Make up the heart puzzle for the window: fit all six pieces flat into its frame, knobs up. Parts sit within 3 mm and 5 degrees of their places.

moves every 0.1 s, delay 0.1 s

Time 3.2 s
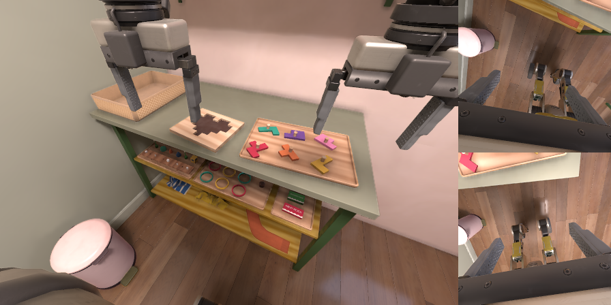C543 R552544306500600500595500468110e605501259 L472541319500600500595500469110e407484288

hold
B502500496
B507500485
B515500470
B522499455
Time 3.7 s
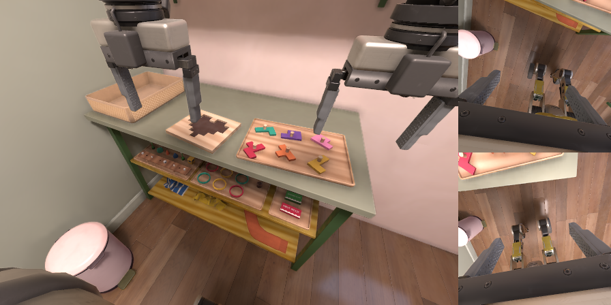C543 R552544306500600500595500468110e605501259 L472541319500600500595500469110e407484288

R502501501 L502501501 B528498444
L502500501 B532498435
B535498430
R500500500 B535498428
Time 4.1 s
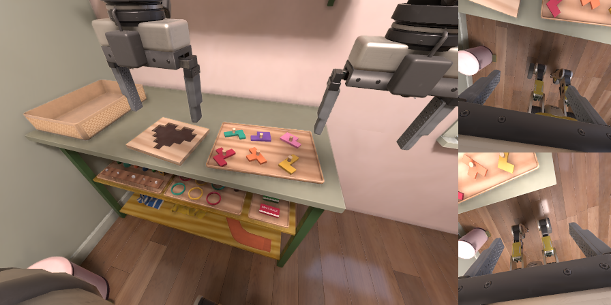C543 R552544306500600500595500468110e605501259 L473541319500600500595500469110e407484288

B534498430
B532498435
B528498443
B523499453
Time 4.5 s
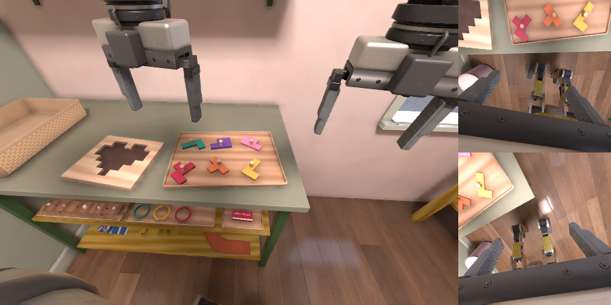C543 R552544306500600500595500468110e605501259 L472541319500600500595500469110e407484288

B516499466
L499500499 B509500481
hold
R498500500 L498500499
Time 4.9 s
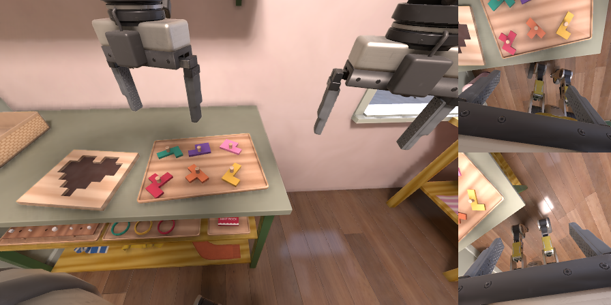C543 R552544306500600500595500468110e605501259 L472541319500600500595500469110e407484288

hold
R500500500
hold
hold
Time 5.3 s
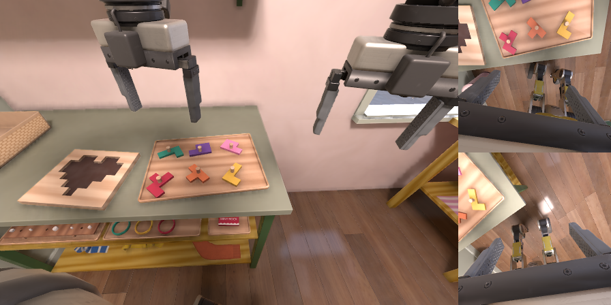C543 R552544306500600500595500468110e605501259 L472541319500600500595500469110e407484288

hold
L501506505500500500460
L502513511500501500460
L502521516500501500460
L503527520
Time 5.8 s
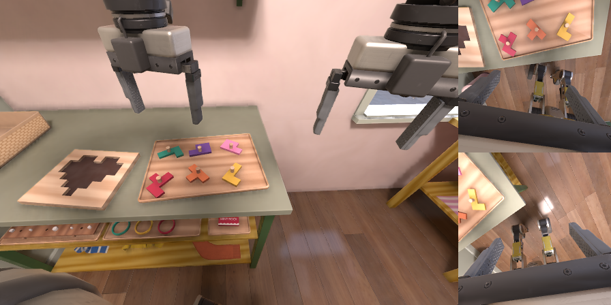C543 R552544306500600500595500468110e605501259 L473544322500600500595500468110e408486291

L504533523500501500500
L505537524500501500460
L504540523501501500460
L503541521
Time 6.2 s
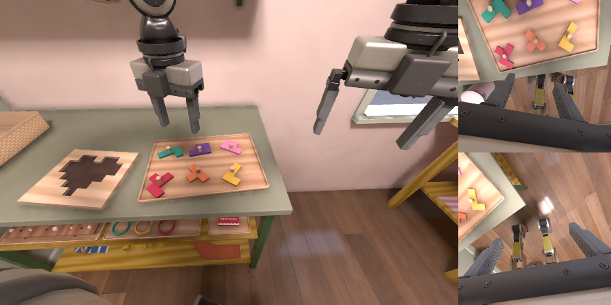C543 R552544306500600500595500468110e605501259 L475559332500600499594500467049e413489299

L503542518
L503543516500501500500
L502543512
L502541509500501499500
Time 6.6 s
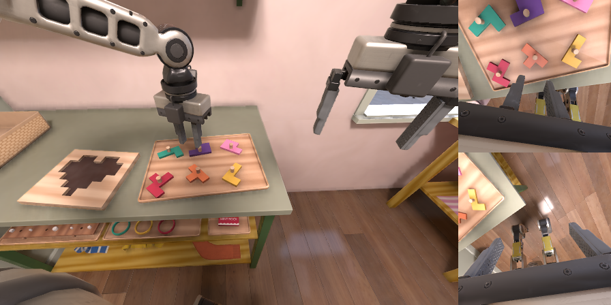C543 R552544306500600500595500468110e605501259 L476578339499600500594500465034e419496308

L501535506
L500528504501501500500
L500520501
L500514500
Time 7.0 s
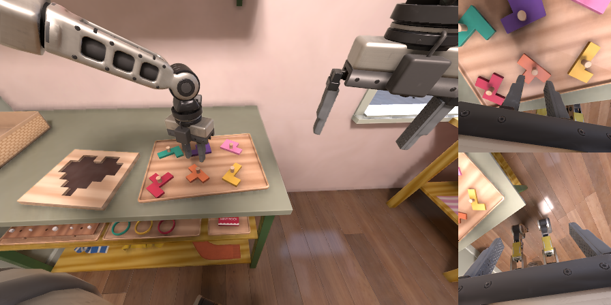C543 R552544306500600500595500468110e605501259 L476593342500600500593500464034e422501312

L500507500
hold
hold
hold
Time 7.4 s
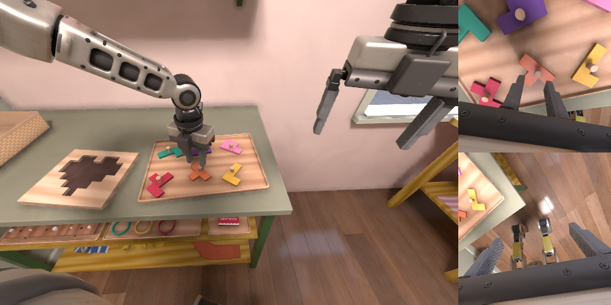C543 R552544306500600500595500468110e605501259 L476595342500600500593500464034e423501313

hold
L506500505
L512501511
L516504515
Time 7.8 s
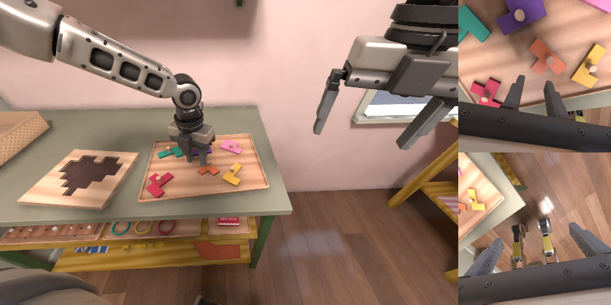C543 R552544306500600500595500468110e605501259 L478595343500600500593500464034e426502314

L517508516
L512510511e511513509
L506511506e503513506
L502513503e501512505
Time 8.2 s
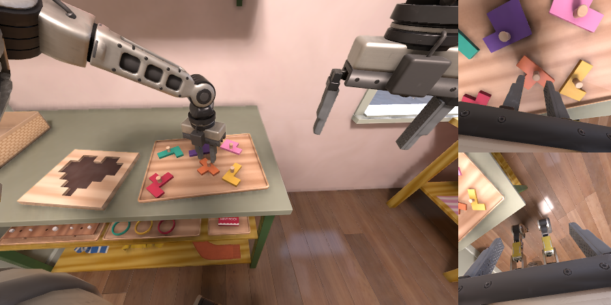C543 R552544306500600500595500468110e605501259 L484599348500600500593500464034e431507318

L501515501e501510504
L500513500e501508503
L499509499e500506502
L500504500
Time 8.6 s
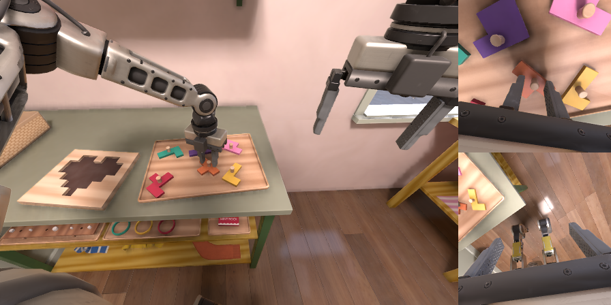C543 R552544306500600500595500468110e605501259 L484604349500600500593500464034e431511319

hold
hold
L500500500500500500476
hold
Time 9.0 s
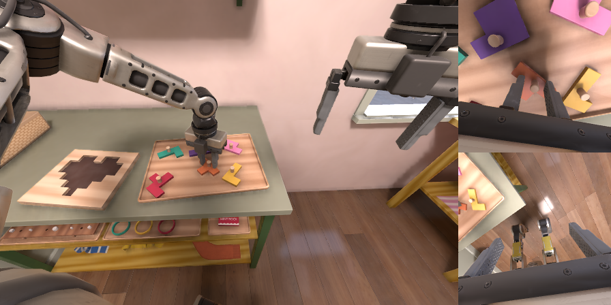C543 R552544306500600500595500468110e605501259 L484605349500600500593500464028e431511319

hold
hold
L500499500
L500491500
L499482500500499500500
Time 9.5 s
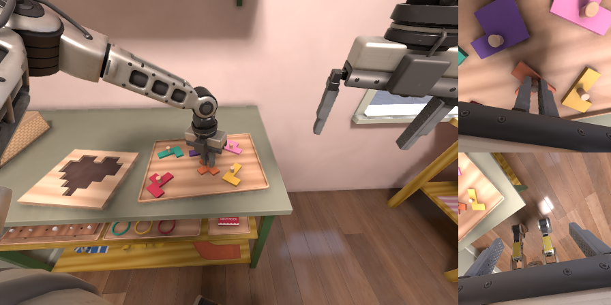C543 R552544306500600500595500468110e605501259 L484604349500600500593500464013e431510319

L493474499500497500500
L485471498500494500500
L471476498499490500500
L458484497499488500500
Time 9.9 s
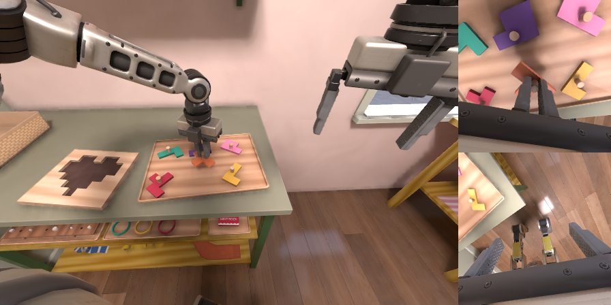C543 R552544306500600500595500468110e605501259 L477593348500600500596500473013e423505314

L451492496500488500500
L450497496500488500500
L450500496500488501500
L450500496500487501500
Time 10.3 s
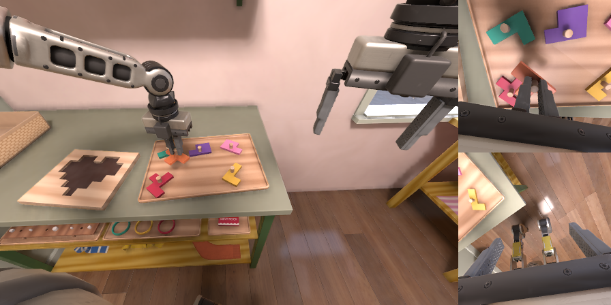C543 R552544306500600500595500468110e605501259 L456590347500600500600500491013e405506304

L450500496500487501500
L449500496500488500500
L449500496500488500500
L450500496500488501500e470528470
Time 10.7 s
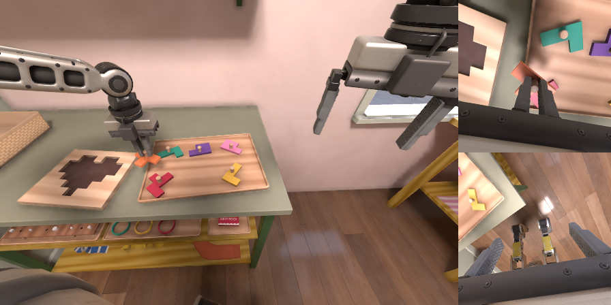C543 R552544306500600500595500468110e605501259 L433590345501600501599499510013e390513291

L450500496499488501500e473535470
L449501496499487501500
L451504497500487501500
L456509497500488501500
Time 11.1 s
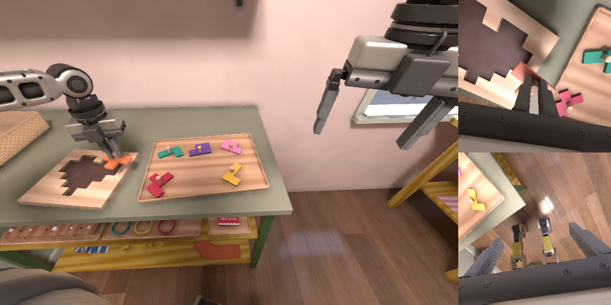C543 R552544306500600500595500468110e605501259 L412591343501600500596499529013e380533279

L466516497500490501500e497541485
L477519498500492501500
L487517499500495501500
L495513500
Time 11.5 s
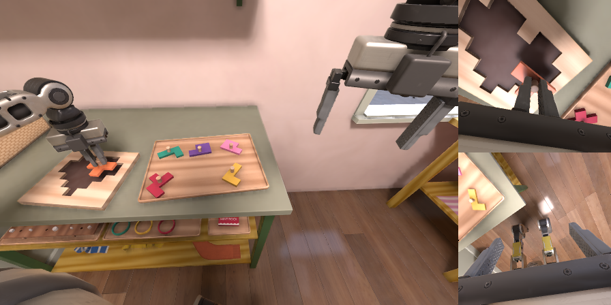C543 R552544306500600500595500468110e605501259 L402599342500600500592500540013e379545274

L499507500
hold
hold
L500502500
L500505500
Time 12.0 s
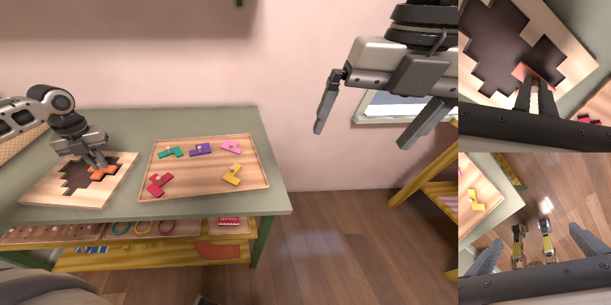C543 R552544306500600500595500468110e605501259 L401600342500600500592500540013e379546274

L500506500
L500504500500501500500
L501503500
L501503499
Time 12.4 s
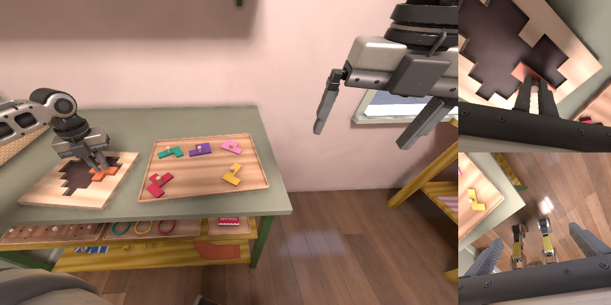C543 R552544306500600500595500468110e605501259 L401603342500600500592500539013e379546274

L500504500
L500504500
hold
hold
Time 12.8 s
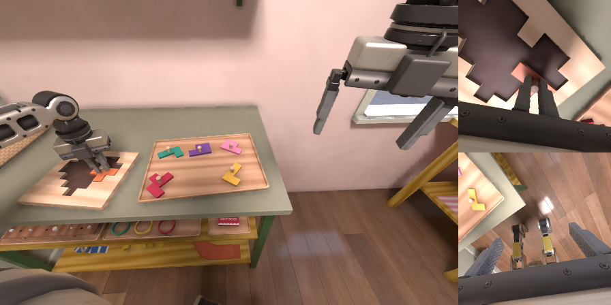C543 R552544306500600500595500468110e605501259 L402604342500600500592500539013e379546274

L500501500500500500514
hold
hold
hold
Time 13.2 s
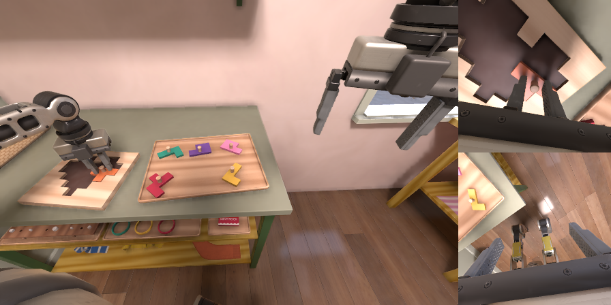C543 R552544306500600500595500468110e605501259 L402604342500600500592500539027e379546274

L500496500
L500489500
L504482499500504500500
L511477497500512500500
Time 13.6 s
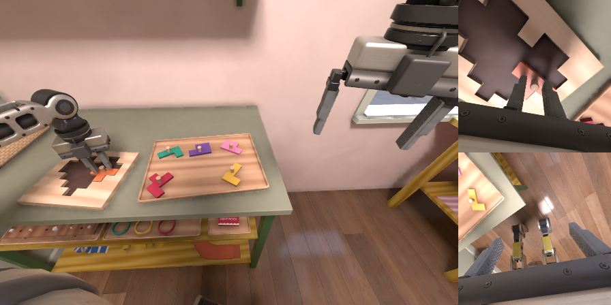C543 R552544306500600500595500468110e605501259 L402601342500600500592500539027e379546274

L521478496500521500500
L533485494500528500500
L540492492500532500507
L543497491500533500500
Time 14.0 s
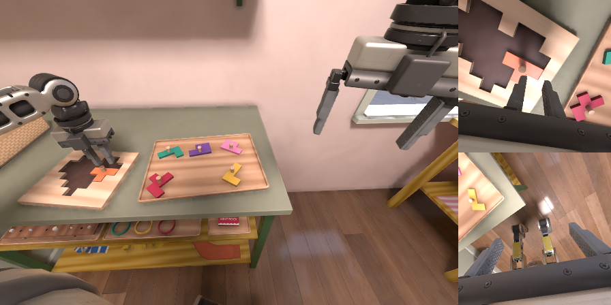C543 R552544306500600500595500468110e605501259 L413593340500600501600500505032e379538277

L543499491500532500500e509448519
L543500491499532500500e515453523
L543502491499533499500e519462524
L542503491500533499500e521471524
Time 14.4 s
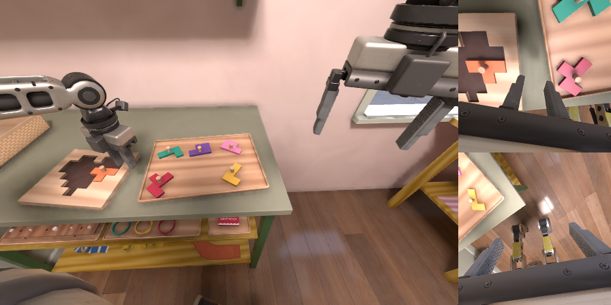C543 R552544306500600500595500468110e605501259 L431593336499600500590501457034e385518286

L537504493500530499500
L530507494500525499500
L521509496500516499500
L511509498500507499500
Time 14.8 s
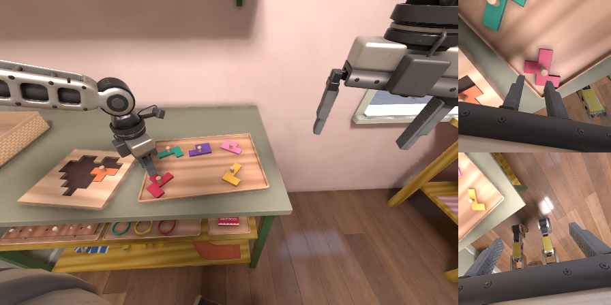C543 R552544306500600500595500468110e605501259 L446595333500600500565500424034e393511295

L505507499
hold
hold
hold
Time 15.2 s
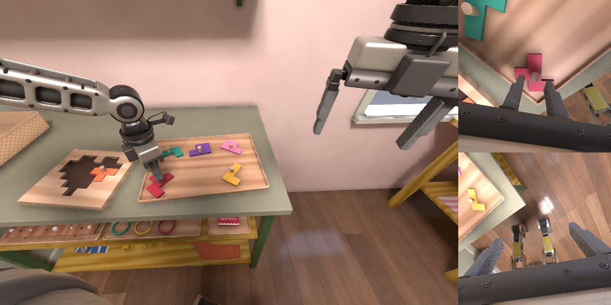C543 R552544306500600500595500468110e605501259 L448598332500600500563500422034e394511296

L500507501
L500514501
L500516500
L500514500
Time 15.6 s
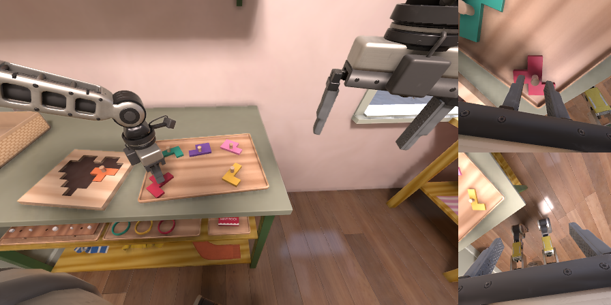C543 R552544306500600500595500468110e605501259 L448602332500600500563500422034e396512298

L500509500
L500505500500500500476
hold
hold
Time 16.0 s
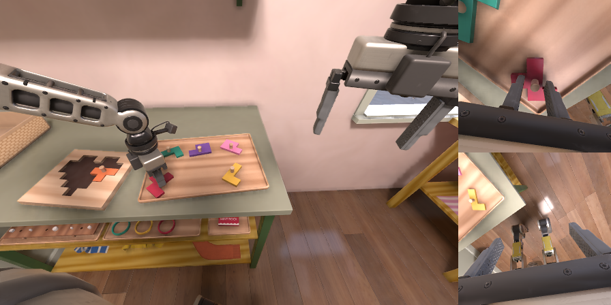C543 R552544306500600500595500468110e605501259 L448605332500600500563500422013e396512299

L500500500
L500499500
L500494500
L499487500500498500500
L497479500500491501500
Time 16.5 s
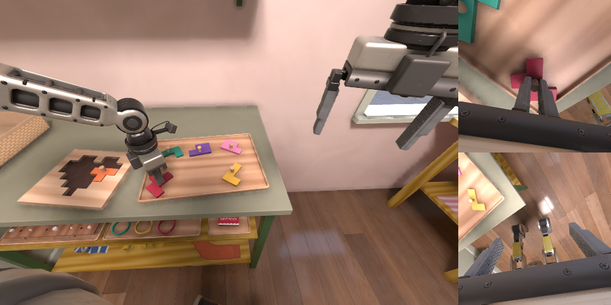C543 R552544306500600500595500468110e605501259 L448603332500600500563500422013e395511298

L493475499501482501500
L482475499501474501500
L472479498501468501500
L465487498501466501500e473528470
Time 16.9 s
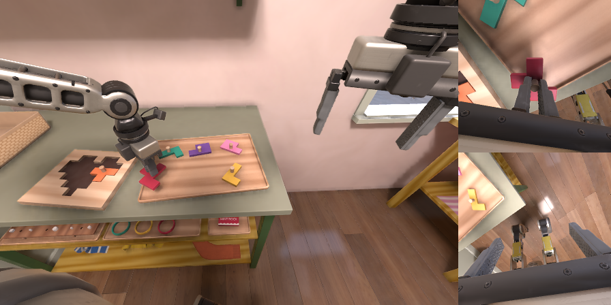C543 R552544306500600500595500468110e605501259 L442593332499600501584502445013e388513289

L463494498501466501500e473545469
L465498499501468501500e478565472
L468500499501471501500e488573476
L467501498501471501500e497565478
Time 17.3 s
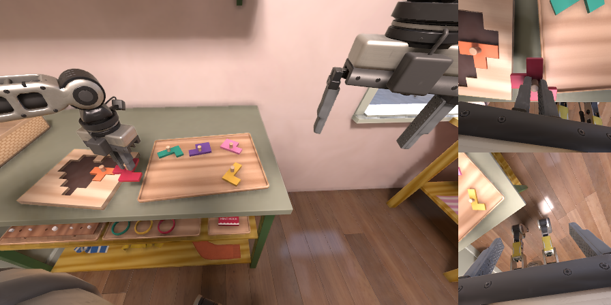C543 R552543306500600500595500468110e605501259 L428589332498600503600502491013e379539277

L462502497501467501500e501548478
L460502497501465501500e499528477
L459501498502465501500e497512478
L459500498502465501500e497505481
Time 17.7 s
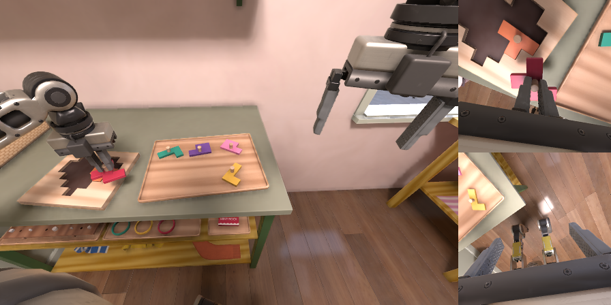C543 R552544306500600500595500468110e605501259 L412590331497600503592502540013e379554267

L460501498502465500500e497504481
L462504498502466500500e497501483
L465508498503466501500e499503486
L471512499503469501500
